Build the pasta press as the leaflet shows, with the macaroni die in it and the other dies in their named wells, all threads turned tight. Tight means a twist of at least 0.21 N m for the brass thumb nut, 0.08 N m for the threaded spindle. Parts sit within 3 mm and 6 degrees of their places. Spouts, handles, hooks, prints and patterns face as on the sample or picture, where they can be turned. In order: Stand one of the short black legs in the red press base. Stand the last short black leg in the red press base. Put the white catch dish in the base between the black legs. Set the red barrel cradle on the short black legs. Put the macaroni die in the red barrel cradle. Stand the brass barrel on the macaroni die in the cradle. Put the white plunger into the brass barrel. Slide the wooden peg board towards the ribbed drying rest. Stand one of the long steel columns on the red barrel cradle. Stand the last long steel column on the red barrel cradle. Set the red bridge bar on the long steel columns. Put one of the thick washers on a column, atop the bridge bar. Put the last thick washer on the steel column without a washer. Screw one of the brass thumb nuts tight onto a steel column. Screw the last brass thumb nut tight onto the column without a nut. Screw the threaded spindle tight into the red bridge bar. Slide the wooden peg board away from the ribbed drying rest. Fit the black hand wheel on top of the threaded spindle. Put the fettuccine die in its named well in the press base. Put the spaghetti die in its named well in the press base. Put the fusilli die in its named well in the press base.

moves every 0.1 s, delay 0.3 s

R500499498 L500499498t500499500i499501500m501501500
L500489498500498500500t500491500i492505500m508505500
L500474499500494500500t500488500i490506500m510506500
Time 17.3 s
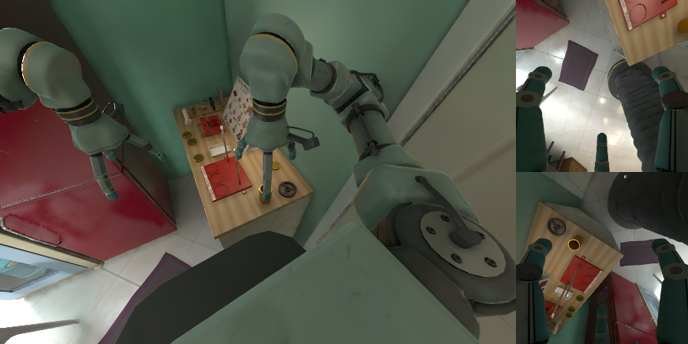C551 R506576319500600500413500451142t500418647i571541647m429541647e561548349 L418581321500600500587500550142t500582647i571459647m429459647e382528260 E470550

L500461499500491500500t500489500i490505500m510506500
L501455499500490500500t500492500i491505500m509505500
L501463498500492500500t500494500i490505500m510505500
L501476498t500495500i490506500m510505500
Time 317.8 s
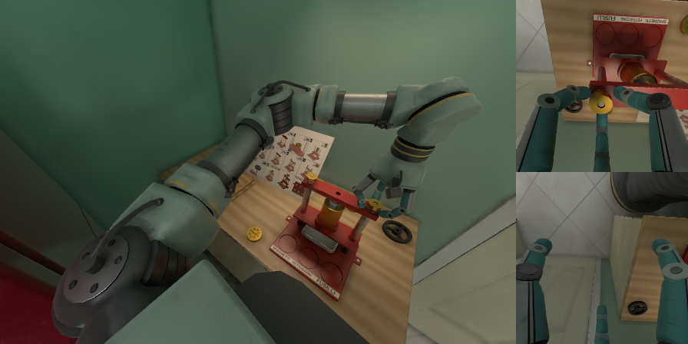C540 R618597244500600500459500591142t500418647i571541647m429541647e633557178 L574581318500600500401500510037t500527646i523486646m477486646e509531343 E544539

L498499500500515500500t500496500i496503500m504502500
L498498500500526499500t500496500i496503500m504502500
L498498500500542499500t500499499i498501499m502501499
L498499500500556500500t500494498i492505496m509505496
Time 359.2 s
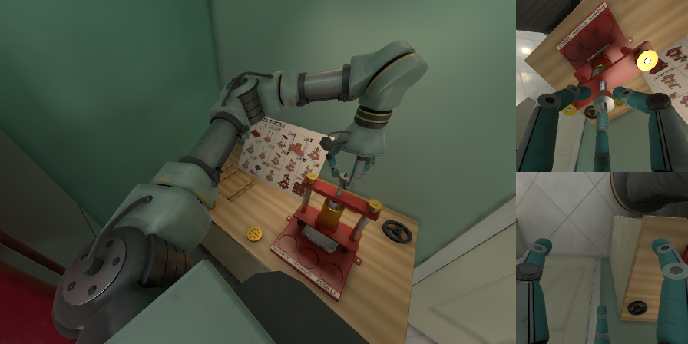C540 R618597244500600500459500591142t500418647i571541647m429541647e633557178 L558570331500600500422500563036t500526646i522487646m478487646e492529350 E544539

L498499499500471500500
hold
hold
hold
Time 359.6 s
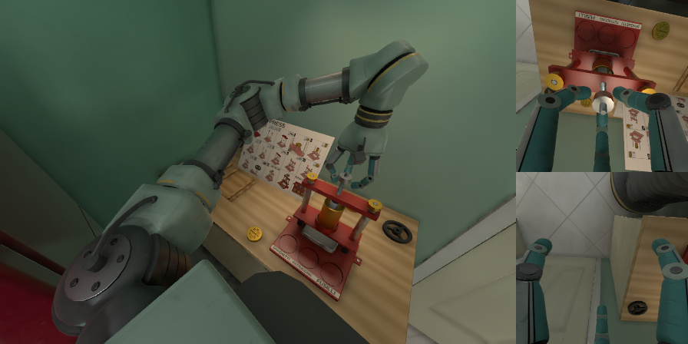C540 R618597244500600500459500591142t500418647i571541647m429541647e633557178 L558570331500600500400500493036t500526646i522487646m478487646e494533351 E544539

hold
L499498500500502500500t500497500i497502500m503501500
L499498500500505500500t500496500i496502500m503502500
L498498500500515500500
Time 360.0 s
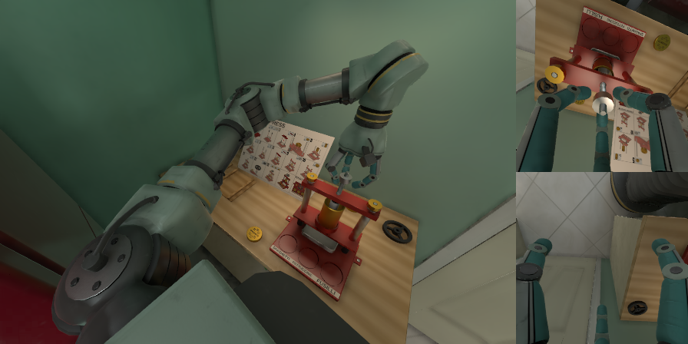C540 R618597244500600500459500591142t500418647i571541647m429541647e633557178 L558570331500600500402500483036t500526646i522487646m478487646e494534351 E544539

L498499500500527500500t500496500i496502500m503502500
L497499500500543500500t500496500i497502500m500499500
L498500499500557500500t500498499i497502499m503501499
L498499500500567500500t500495497i493504496m509504496
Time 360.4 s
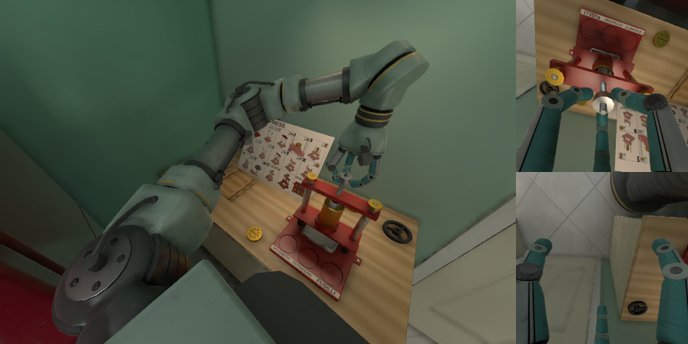C540 R618597244500600500459500591142t500418647i571541647m429541647e633557178 L558570331500600500400500491029t500523646i519489646m480489646e494533351 E544539

L498500500500571500500t500492496i489507494m514507494
L498499500500573500500t500490496i487508493m515508493
L497499500500573500500t500489495i485508492m516509492
L497499500500573500500t500487494i483509490m518510490e497491498
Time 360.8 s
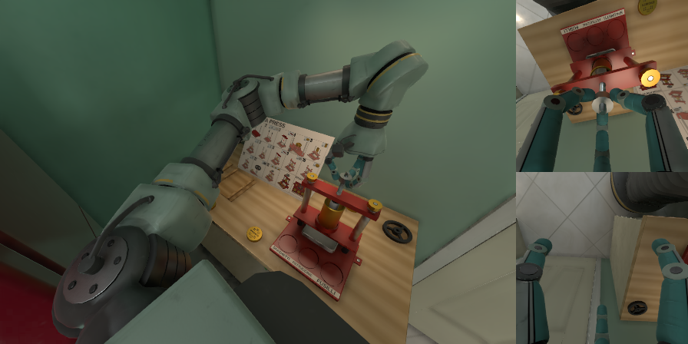C540 R618597244500600500459500591142t500418647i571541647m429541647e633557178 L557570331500600500413500550025t500521646i517490646m481489646e493530350 E544539

L498499501500573500500i483509490
L498498501500574500500t500487494m519510490
L498498501500574500500
L498498501500574500500
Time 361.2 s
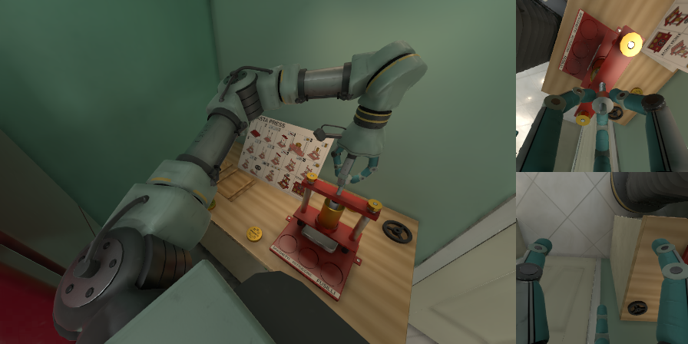C540 R618597244500600500459500591142t500418647i571541647m429541647e633557178 L557570331499600500475500597024t500520645i516491645m482490646e491525350 E544539

L499498501500573500500
L499498501500573500500
L499499501500573500500
L499499501500574500500
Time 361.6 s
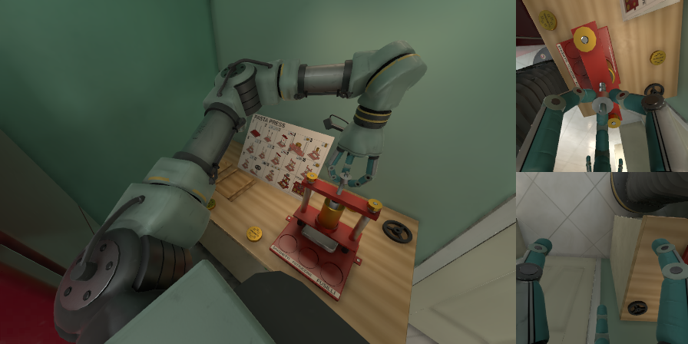C540 R618597244500600500459500591142t500418647i571541647m429541647e633556178 L557570331499600500553500585023t500520645i516491645m482490646e490522349 E544539

L499498501500574500500
L500498500500574500500
L500498500500573500500
L500498500500573500500
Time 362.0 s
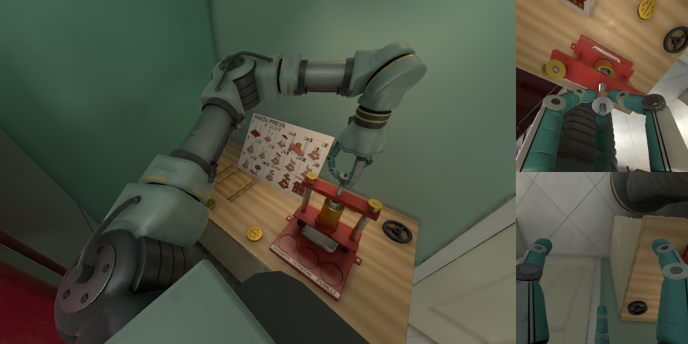C540 R618597244500600500459500591142t500418647i571541647m429541647e633556178 L557570332499600500598500522023t500520645i516491645m482490646e489519348 E544539

L500499500500574499500
L500499499500574499500
L499498499500574500500
L499498499500574500500
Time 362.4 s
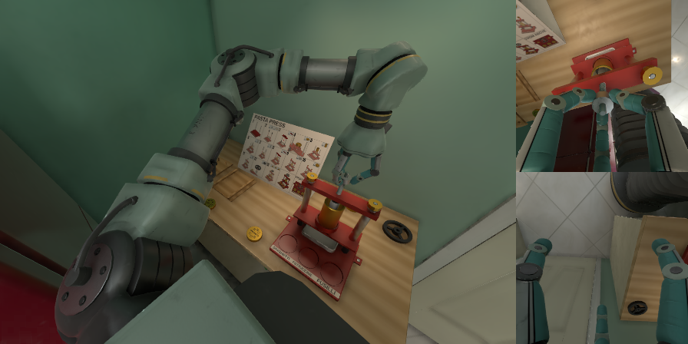C540 R618597244500600500459500591142t500418647i571541647m429541647e633557178 L558570332500600500583501445023t500520645i516491645m482490646e489516347 E544539

L499499499500573500500
L499498499500573500500
L499498499500573500500
L499498499500574500500
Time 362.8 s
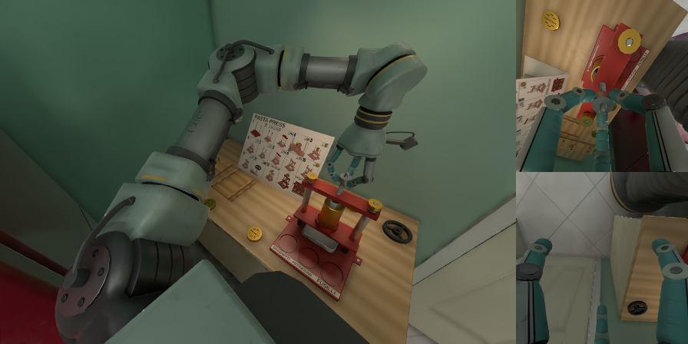C540 R618597244500600500459500591142t500418647i571541647m429541647e633557178 L558571331500600500518500402023t500520645i516491645m482490646e489514346 E544539

L499498498500570500500
L498498499500552499500
hold
L499498499500513500500
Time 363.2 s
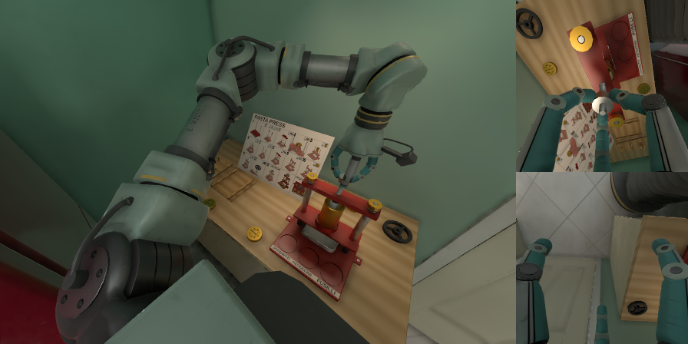C540 R618597244500600500459500591142t500418647i571541647m429541647e633557178 L558571331500600500442500418023t500520645i516491645m482490646e489512345 E544539

L499498499t500492496i489505495m513507493
hold
hold
L499498499500498500500t500493497i492504496m510505495
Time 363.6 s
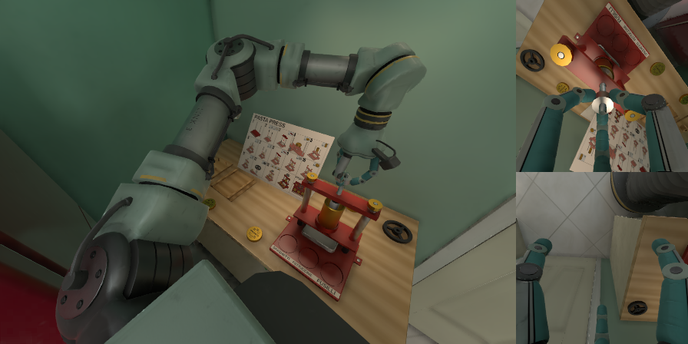C540 R618597244500600500459500591142t500418647i571541647m429541647e633557178 L558571331500600500418500443023t500520645i516491645m482490646e488511345 E544539

L499498499500495500500t500498499i497501499m504502499
L499498500500486500500t500501500i501500500m499500500
L498498500500475499500t500502500i502499500m498499500
L498499500500459500500t500502500
L498499500500447500500i501499500
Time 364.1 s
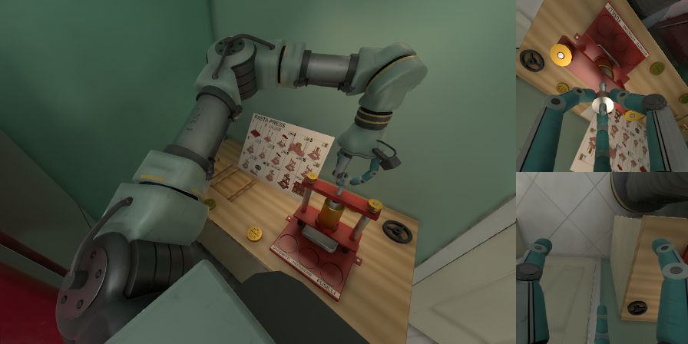C540 R618597244500600500459500591142t500418647i571541647m429541647e633557178 L558571331500600500418500443025t500521645i516491645m481490646e489511345 E544539

L498500500500438500500
L498499500500434500500e502509504
L498499500500432500500i502499500
L498499500500432500500i502498500m499499500
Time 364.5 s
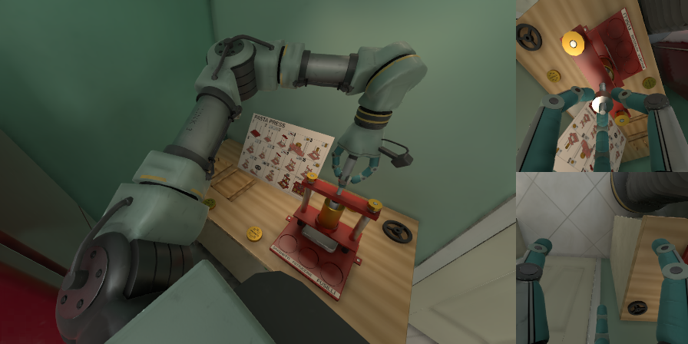C540 R618597244500600500459500591142t500418647i571541647m429541647e633557178 L558570331500600500444500417029t500523646i518490646m479489646e488512345 E544539

L498499499500432500500
L498499499500432499500t500501501i502499501
L498499499500432499500t500502501i502499501
L498499499500432499500m499499501
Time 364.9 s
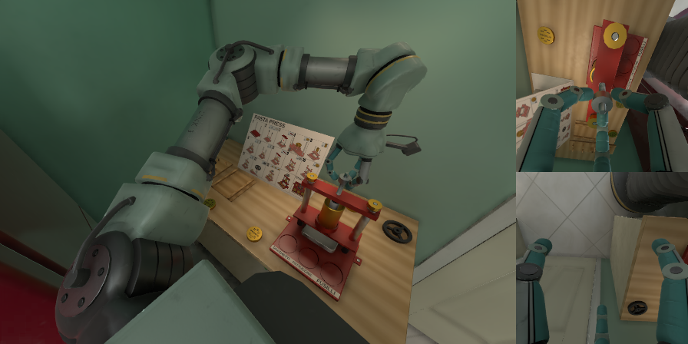C540 R618597244500600500459500591142t500418647i571541647m429541647e633557178 L558571331500600500514500401031t500524646i520489646m479489646e489514346 E544539

L498499500500432500500
L498499500499432500500t500501500
L499499500499431500500
L499499500500431500500
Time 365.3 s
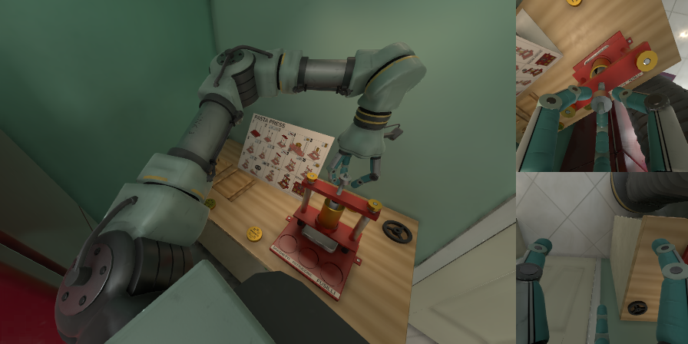C540 R618597244500600500459500591142t500418647i571541647m429541647e633557178 L558571331501600500577500436034t500525646i522488646m478488646e489516347 E544539

L499499499500432500500
L499499499500432500500
L498499499500432500500
L498498500500432500500
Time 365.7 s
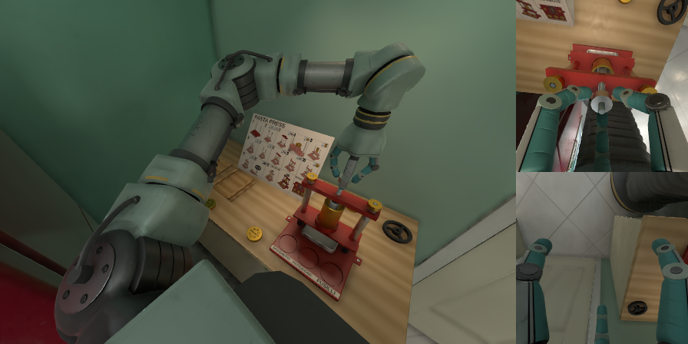C540 R618597244500600500459500591142t500418647i571541647m429541647e633557178 L558571331500600500600500506036t500526646i522487647m477487647e489518348 E544539

L498499500500432500500
L499499500500432500500e505514503
L499499500500431500500
L499499500500431500500
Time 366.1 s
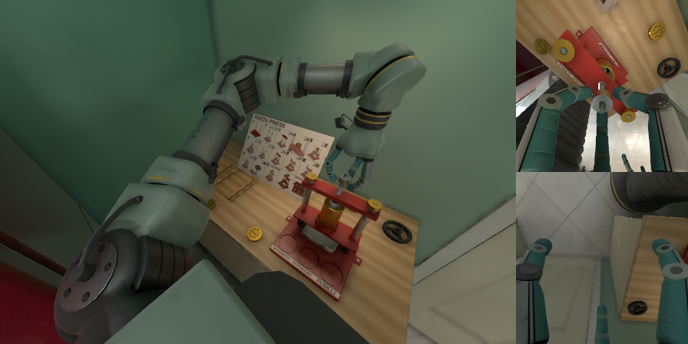C540 R618597244500600500459500591142t500418647i571541647m429541647e633557178 L558571331500600500570500572036t500526646i522487647m477487647e490521348 E544539

L499499499500432500500
L498499499500432500500
L498499499500432500500
L499499500500435499500
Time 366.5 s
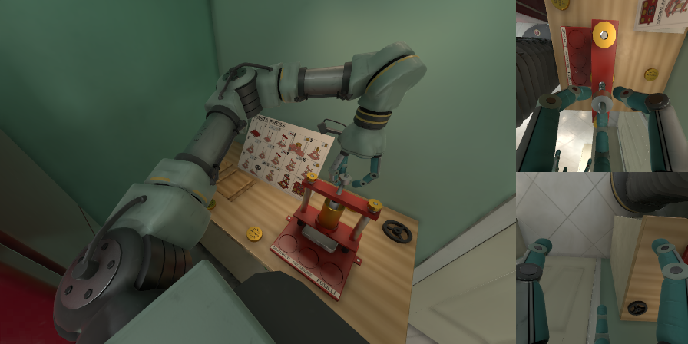C540 R618597244500600500459500591142t500418647i571541647m429541647e633557178 L558571331500600500502500600036t500526646i522487647m477487647e491524349 E544539

L499499500500453500500
L499499500500473500500
hold
L498499499
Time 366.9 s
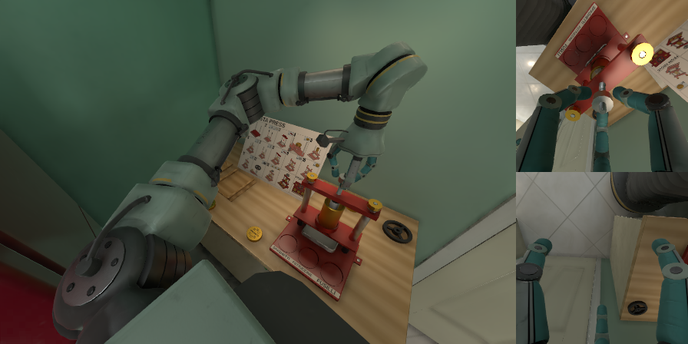C540 R618597244500600500459500591142t500418647i571541647m429541647e633556178 L558571331500600500434500576036t500526646i522487647m477487647e492528350 E544539

hold
hold
L498499500500502499500t500496500i496502500m504502500
L499499500500505499500t500495500m505503500
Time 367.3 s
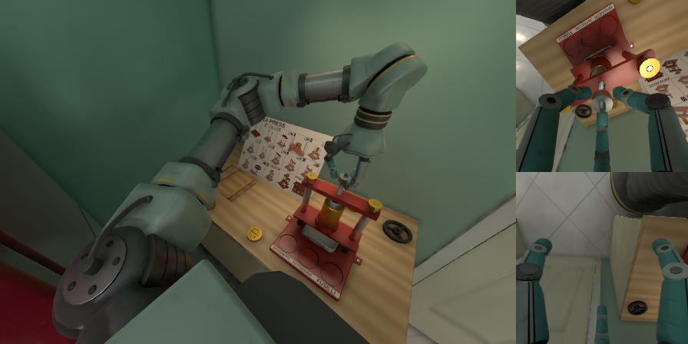C540 R618597244500600500459500591142t500418647i571541647m429541647e633557178 L558571331500600500419500558036t500526646i522487647m477487647e492529350 E544539

L499499500500514500500i496503500
L499499499500526500500t500495500i496503500m505503500
L499499499500542500500t500497499i496503498m505502498
L498499499500556500500t500492496i489506494m512506494
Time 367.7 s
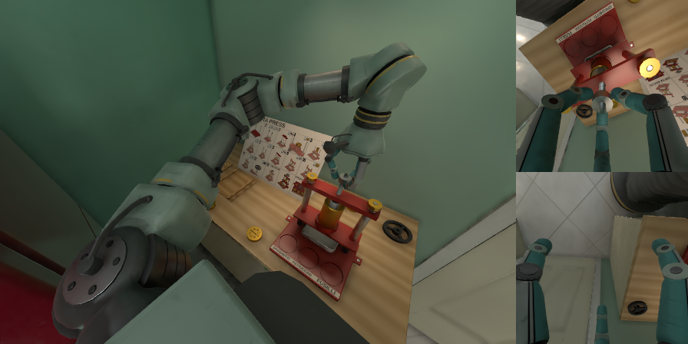C540 R618597244500600500459500591142t500418647i571541647m429541647e633557178 L558571331500600500420500560029t500522647i519489647m480489647e492529350 E544539

L498499499500565500500t500486493i483510490m518509490
L498499499500568499500t500485493i482510490m519510489
L498498499500562499500
L498498499500555499500i484510491m518509490
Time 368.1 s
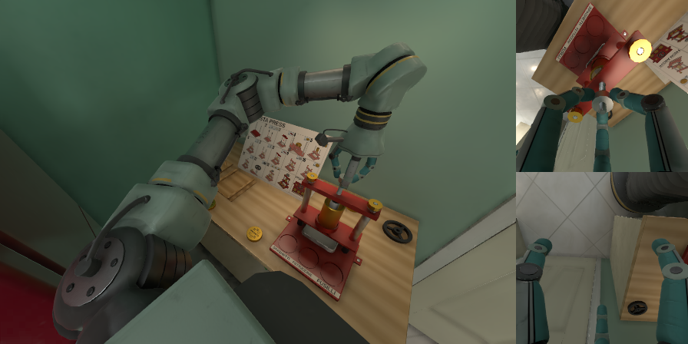C540 R618597244500600500459500591142t500418647i571541647m429541647e633556178 L558571331500600500455500589025t500521646i517490646m482491647e491527350 E544539

L499498499500548500500
L499498499500545500500
L499498499500544500500
L499498499500544499500
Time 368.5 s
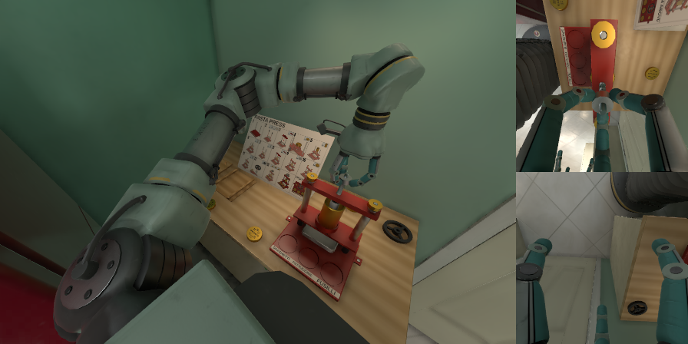C540 R618597244500600500459500591142t500418647i571541647m429541647e633556178 L557571331501600500520500598024t500520646i516490646m482491646e490523349 E544539

L499498499500544499500
L499498499501543499500
L499498499501543500500
L499498499500543500500
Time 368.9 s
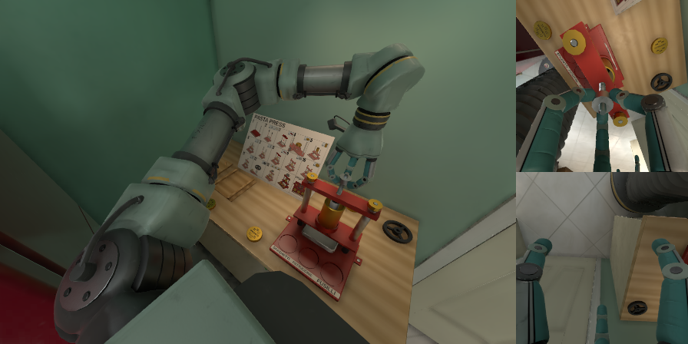C540 R618597244500600500459500591142t500418647i571541647m429541647e633556178 L558571331501600499564500577024t500520646i517490646m483491646e489521349 E544539

L499498499500544500500
L499498499500542499500i485512491m519508490
L499498499500535499500
L498498499500527499500
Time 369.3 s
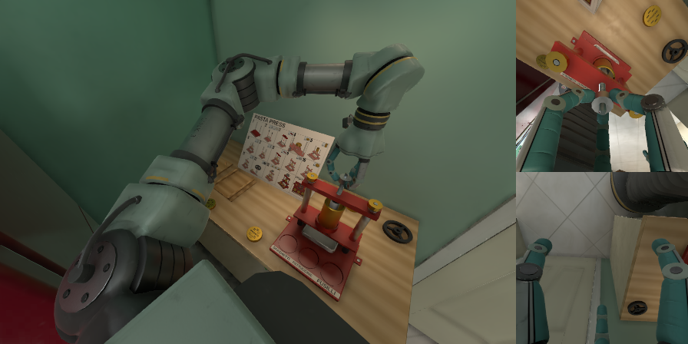C540 R618597244500600500459500591142t500418647i571541647m429541647e633556178 L557571331500600500592500540023t500520646i516489646m482492646e489519348 E544539

L499499499500500500500i488516491m521504490
hold
Li490518492m523502490
hold
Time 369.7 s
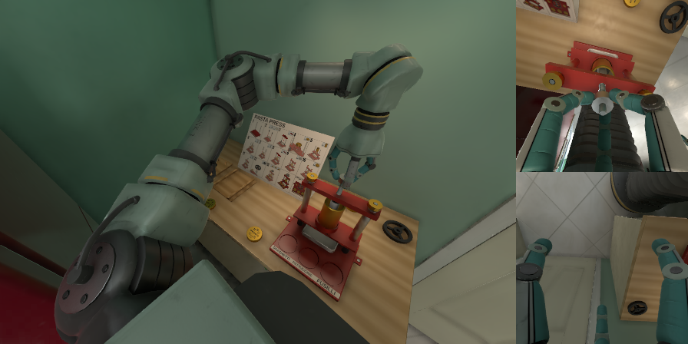C540 R618597244500600500459500591142t500418647i571541647m429541647e633556178 L557571331501600499600499505024t500520646i513487645m480495646e488518348 E544539

hold
Lt500487494i488516491m520504490
Lt500494497i494507496m510502496
Lt500501500i500500501m500500501
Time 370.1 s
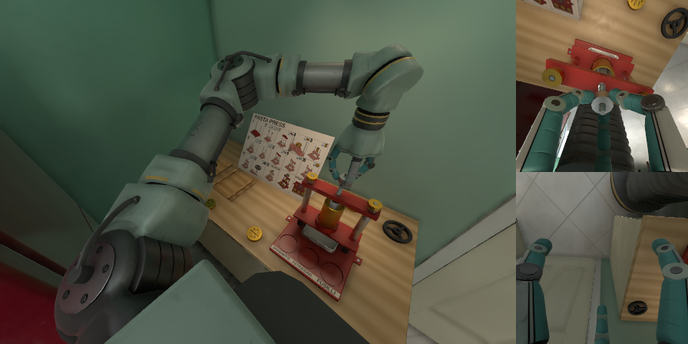C540 R618597244500600500459500591142t500418647i571541647m429541647e633556178 L558571331501600500599499514023t500520646i515488646m481493646e489518348 E544539

Lt500502500i501499500m499499500
Lt500503500i503499500m498498500
Lt500503500i503499499m497498499
Lt500509500i509497500m492494500
Lt500512500i514495500m489491500
Lt500511500
Li508498500
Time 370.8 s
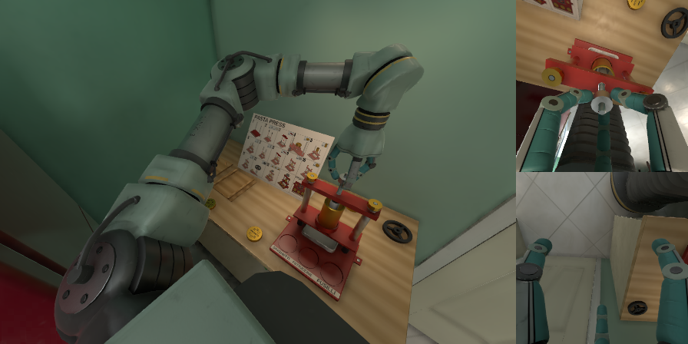C540 R618597244500600500459500591142t500418647i571541647m429541647e633557178 L558571331501600499599499514030t500523646i518486646m479491646e489518348 E544539

hold
Lm499499500
Lm500499500
L498489500
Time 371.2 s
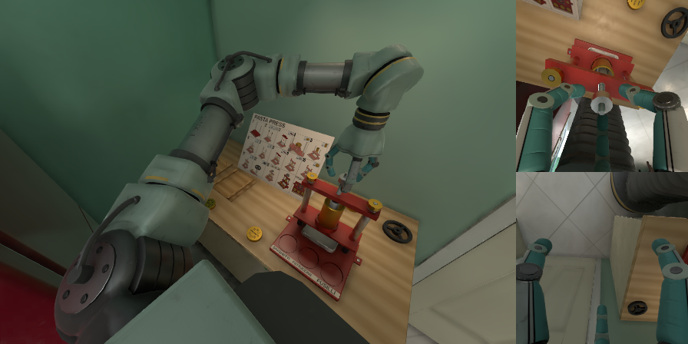C540 R618597244500600500459500591142t500418647i571541647m429541647e633557178 L558571331501600499599499514055t500536646i530482646m469483646e489518348 E544539

L498475500
L491466505501496501500
L479467512502489502500
L463482523503480504500
L449502533504473506500
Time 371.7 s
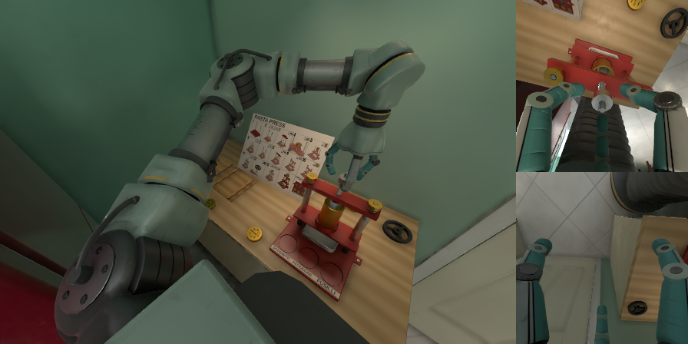C540 R618597244500600500459500591142t500418647i571541647m429541647e633556178 L557569331501600499599499514057t500536646i531482646m468482646e488517347 E544539

L439518539506468507500
L435527542507465508500
L434530543508464507500
L434530543509464507500
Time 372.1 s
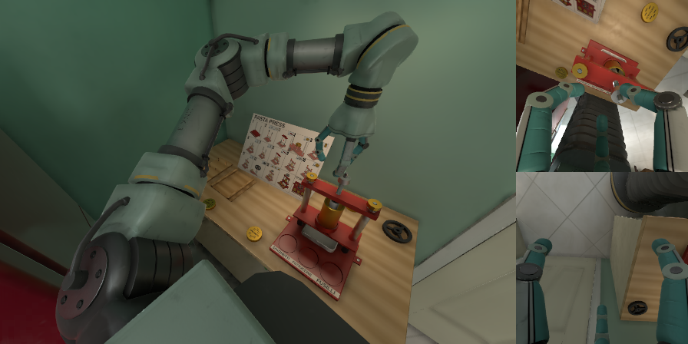C540 R618597244500600500459500591142t500418647i571541647m429541647e633557179 L549562338497600502595502530057t500536646i531482646m468482646e481512347 E544539

L434530542510464507500
L433530542511464506500
L433531542512464506500
L433531542513464505500
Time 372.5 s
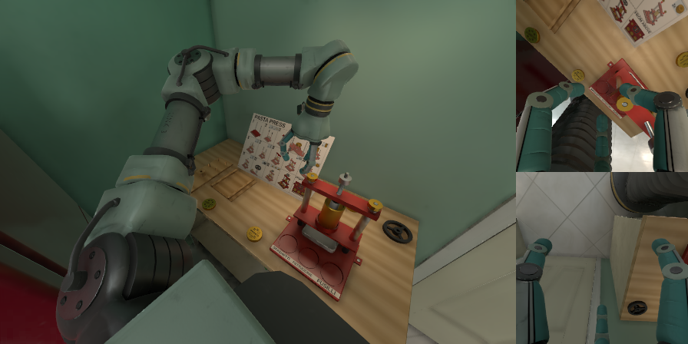C540 R618597244500600500459500591142t500418647i571541647m429541647e633557178 L528571351488599507576505565057t500536646i531482646m468482646e465517351 E544539

L434531542514465505500
L434530542515465504500
L434530542516466504500
L434530543517466503500
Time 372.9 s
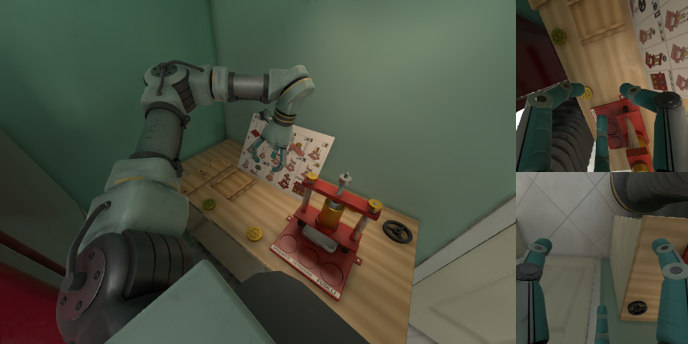C540 R618597244500600500459500591142t500418647i571541647m429541647e633557178 L507581365478597512545499589057t500536646i531482646m468482646e450523352 E544539

L434531543517466503500
L434531542518466502500
L434531542519467502500
L434530542520468502500
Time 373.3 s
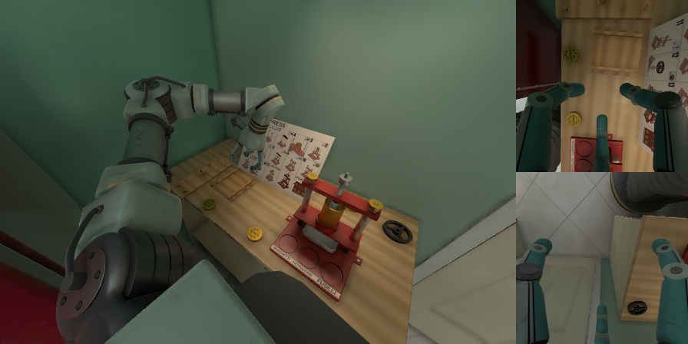C540 R618597244500600500459500591142t500418647i571541647m429541647e633557178 L486591379468593517508485598057t500536646i531482646m468482646e437531351 E544539

L434530542521468502500
L434530542522469501500
L434530542523469500500
L434530542523470500500
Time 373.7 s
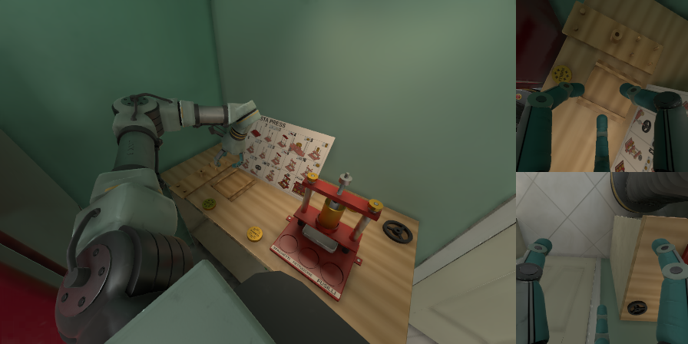C540 R618597244500600500459500591142t500418647i571541647m429541647e634557178 L465601393459589521473466590057t500536646i531482646m468482646e427539349 E544539

L437530540523472500500
L441531537523474499500
L455532529519480499500
L471534518
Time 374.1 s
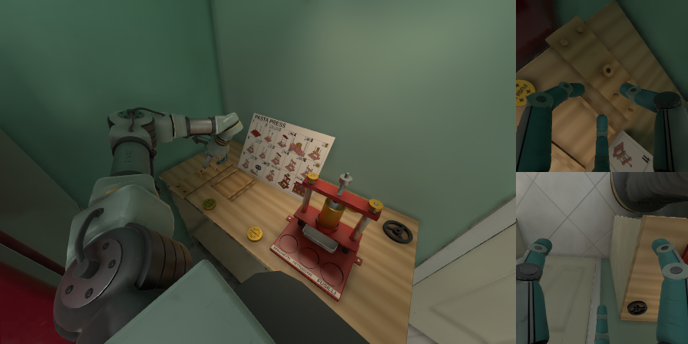C540 R618597244500600500459500591142t500418647i571541647m429541647e634557178 L444611407450583526446447565057t500536646i531482646m468482646e422546347 E544539

L487528508
L496518502
hold
L500501498
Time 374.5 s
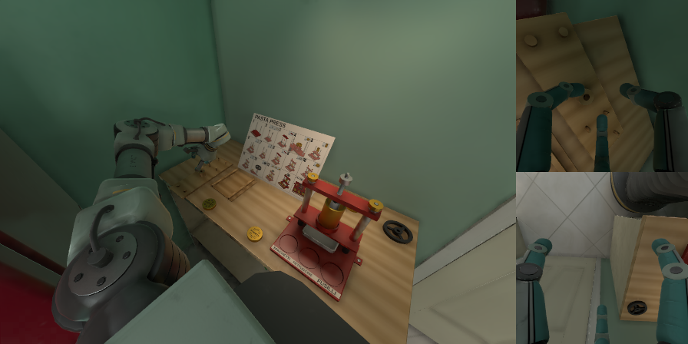C540 R618597244500600500459500591142t500418647i571541647m429541647e634557178 L428622418444577529433436538057t500536646i531482646m468482646e422552347 E544539

hold
hold
hold
hold
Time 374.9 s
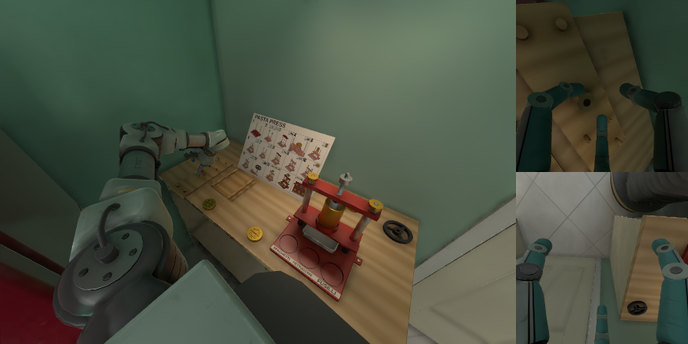C540 R618597244500600500459500591142t500418647i571541647m429541647e634557178 L427627419443577530432436536057t500536646i531482646m468482646e423554347 E544539

hold
L501498499
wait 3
L501499498500499500500
L501507498t500498500i497502500m503502500
L502516497t500490498i487507496m513507496
L502521497t500497500i496502499m504502499
L501521497t500489497i487508495m514508495
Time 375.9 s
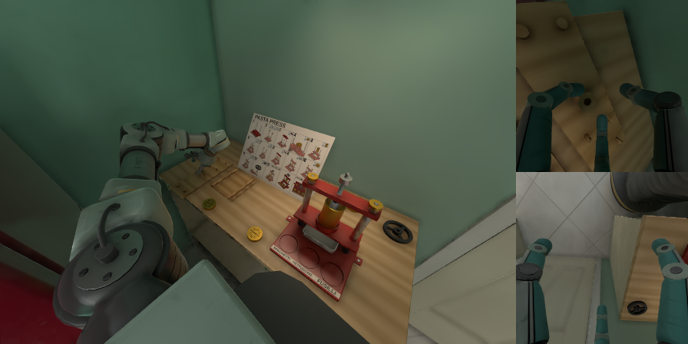C540 R618597244500600500459500591142t500418647i571541647m429541647e634557178 L427627419443577530432436536057t500536646i531482646m469482646e423554347 E544539

L500514498t500504501i506497502m494497502
L500507498
Lt500507502i509494503m491493503
Lm495497501
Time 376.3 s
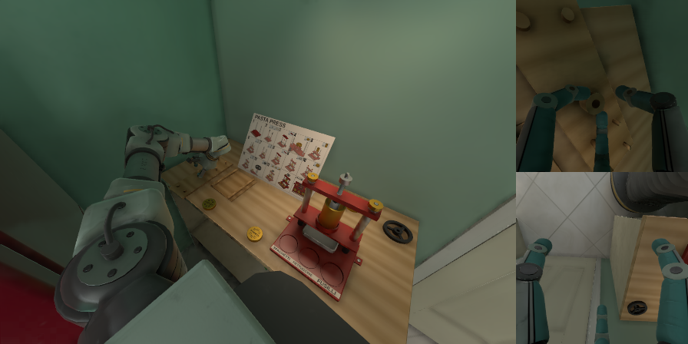C540 R618597244500600500459500591142t500418647i571541647m429541647e634557178 L428634418443577530432436536036t500528645i522488643m478488644e425556348 E544539

Li502499501m499499501
hold
Li491505500m509505500
Li488506501m512507501
Li488507500m512507500
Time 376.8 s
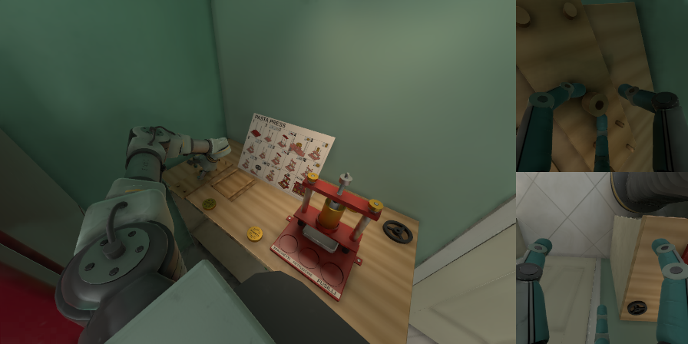C540 R618597244500600500459500591142t500418647i571541647m429541647e634557178 L428635418443577530432436536053t500534646i531483647m470483647e426557349 E544539

Li487507499m513508499
Li486508497m515508497
Li485507497m516507496
Li482506495m518506495
